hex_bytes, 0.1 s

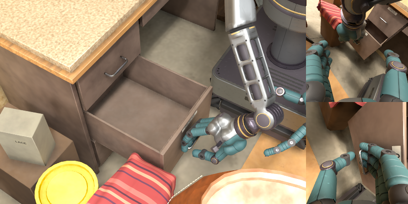R 123 1332 802, -64 76 13, -54 -57 62, 17, tips 0 -22 232, 37 20 234, 0 23 235, -37 23 234. L 376 1212 841, -95 30 1, -14 -49 86, 202, tips 0 120 232, 37 -117 234, 0 -117 234, -37 -117 234. Camera 1696, -2 79 61, 100 3 0

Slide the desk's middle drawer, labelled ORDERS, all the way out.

8138177AF800800800D738007C280480085680480084A807800854808800800800800800800000800800800800800800800800800800800800
